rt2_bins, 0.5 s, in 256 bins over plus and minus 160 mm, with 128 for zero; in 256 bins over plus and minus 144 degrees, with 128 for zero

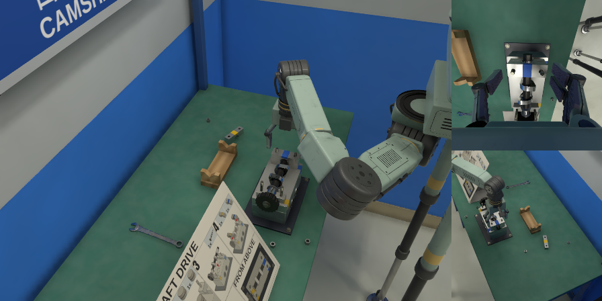R 543 20 150, 0 0 -100, -100 -2 0, 90. Base. Camera 354 908 945, 29 -68 -67, -93 -37 -3

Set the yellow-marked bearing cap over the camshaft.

0 180 92 136 128 128 149 54 128 128 128
